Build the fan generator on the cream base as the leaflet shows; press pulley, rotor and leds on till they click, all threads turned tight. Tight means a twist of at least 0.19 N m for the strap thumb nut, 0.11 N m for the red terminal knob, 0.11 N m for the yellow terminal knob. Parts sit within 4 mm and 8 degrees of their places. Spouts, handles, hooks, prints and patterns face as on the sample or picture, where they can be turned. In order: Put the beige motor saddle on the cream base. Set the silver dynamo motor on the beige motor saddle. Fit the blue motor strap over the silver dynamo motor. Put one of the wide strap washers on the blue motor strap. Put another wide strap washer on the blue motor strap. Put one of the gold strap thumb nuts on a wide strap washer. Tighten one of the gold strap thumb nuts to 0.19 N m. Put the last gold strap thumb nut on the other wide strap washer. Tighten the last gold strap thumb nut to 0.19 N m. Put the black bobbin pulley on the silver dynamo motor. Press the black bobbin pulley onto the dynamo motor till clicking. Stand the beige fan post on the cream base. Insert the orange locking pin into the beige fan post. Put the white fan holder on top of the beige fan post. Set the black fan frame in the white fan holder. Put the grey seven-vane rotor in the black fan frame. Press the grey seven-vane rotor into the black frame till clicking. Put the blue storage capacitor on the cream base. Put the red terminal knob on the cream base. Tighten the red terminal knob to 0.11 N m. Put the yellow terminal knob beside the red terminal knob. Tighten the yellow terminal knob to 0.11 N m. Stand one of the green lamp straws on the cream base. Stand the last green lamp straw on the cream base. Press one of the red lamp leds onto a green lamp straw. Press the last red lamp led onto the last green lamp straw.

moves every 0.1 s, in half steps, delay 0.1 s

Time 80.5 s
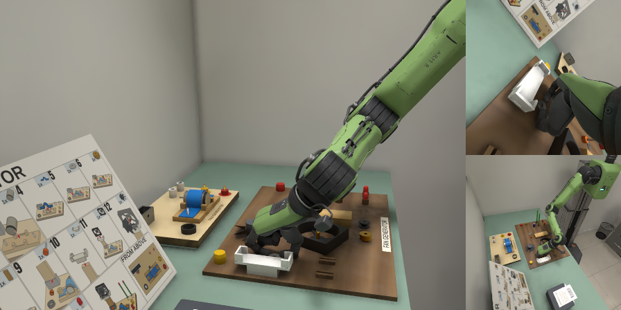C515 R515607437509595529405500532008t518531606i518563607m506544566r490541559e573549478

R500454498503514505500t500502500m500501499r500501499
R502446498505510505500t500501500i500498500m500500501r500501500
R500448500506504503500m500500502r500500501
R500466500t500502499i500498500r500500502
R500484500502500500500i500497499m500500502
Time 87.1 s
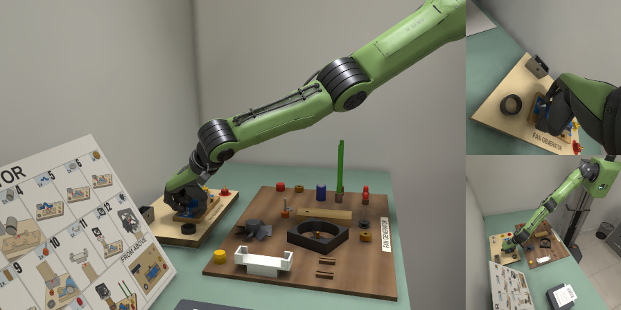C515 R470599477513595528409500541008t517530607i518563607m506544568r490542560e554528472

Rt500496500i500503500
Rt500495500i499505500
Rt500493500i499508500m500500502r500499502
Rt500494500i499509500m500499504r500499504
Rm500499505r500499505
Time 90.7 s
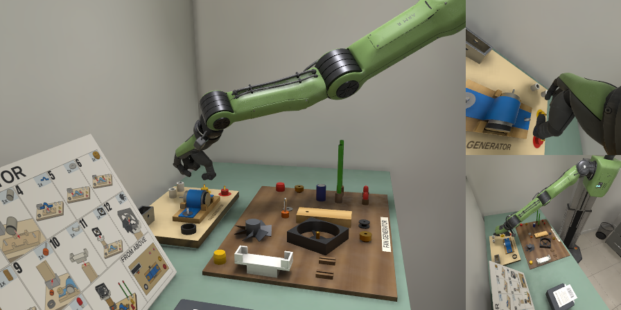C515 R476588515519594526420500560022t517521607i517572608m506544574r490541566e558524496

R501500494
R501498494
hold
R502500500
hold
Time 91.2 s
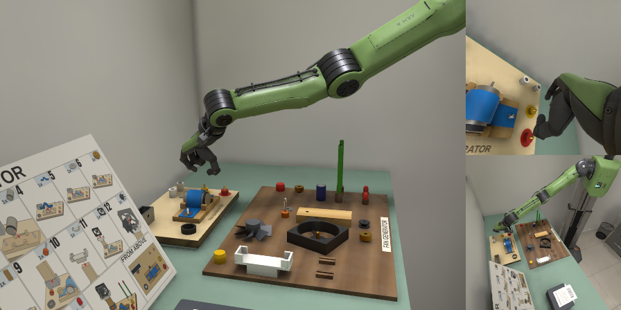C515 R476588516520594526420500560022t517521607i517572608m506544574r490541566e559525496

hold
hold
R520504489506498499500
R544508478510494497500
R571514468515492496500
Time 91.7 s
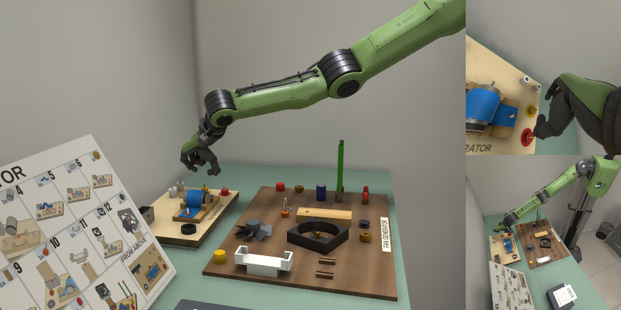C515 R480589513520593530419498559022t517521607i517572608m506544574r490541566e562528499

R588514464514488498500
R601518460512484500500
R609518459508480501500
R611520457502478502500
R609520459495478503500
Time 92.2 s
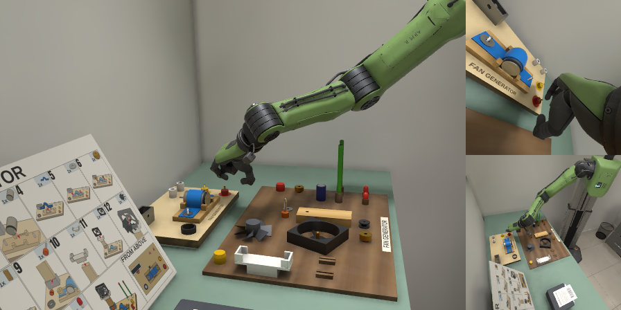C515 R503592505514590541412493547022t517521607i517572608m506544574r490541566e580536517

R605518460492480503500
R598516461488482502500
R583512467488486500500
R566508475490490499500
R536506485494496499500
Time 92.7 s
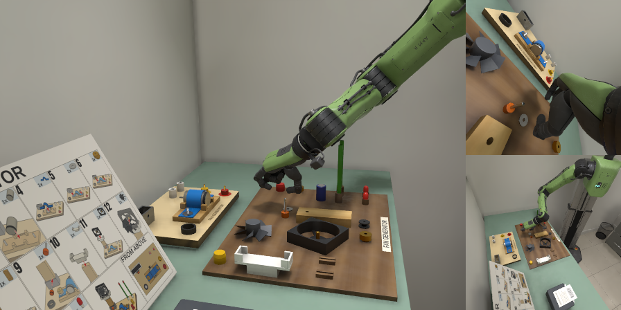C515 R527595496506593535406493533022t517521607i517572608m506544574r490541566e593534530

hold
R501504496498500500500
hold
hold
R494512501
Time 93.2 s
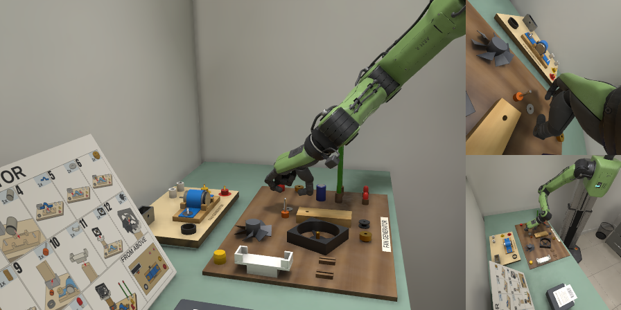C515 R530596495505594533405494532022t517521607i517572608m506544574r490541566e594535530

R489524505498500498500
R489534505497500495500
R493536505497500495500
R497534504496500497500
R499528504496500497500
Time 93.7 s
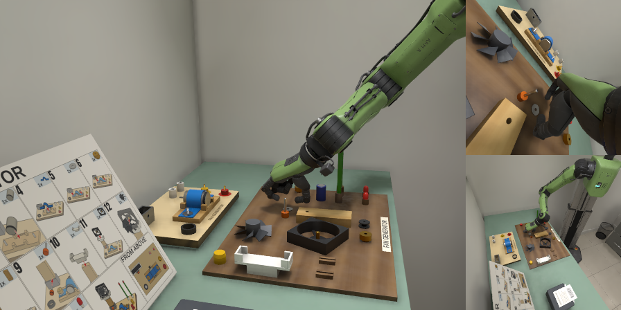C515 R528604496508595531405498532022t517521607i517572608m506544574r490541566e595538528

R502522502
R500516502498500498500
R502510502
Rt500504500i500496501
Rt501505500
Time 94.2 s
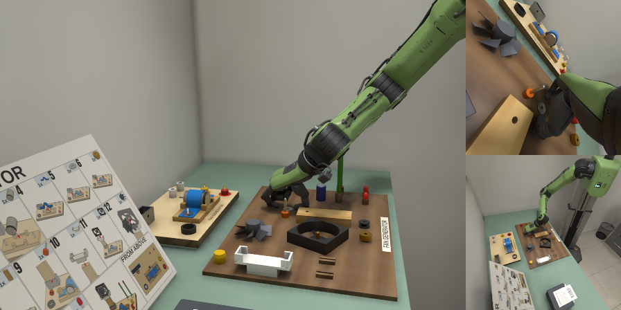C515 R528607496509595530405499532022t517521606i517573607m506544574r490541566e596539527

hold
R502508500i501496501
Ri500496501
Ri500496501
R502508502t501502500i501496501
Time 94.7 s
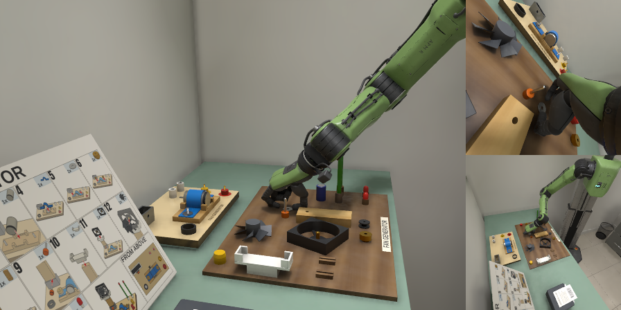C515 R528607496509595529405499532015t517526606i517568607m506544574r490541566e596539527

Rt501503500i500496501
Ri500496501
Rt501503501
Rt501503501i500496502
Rt501503501
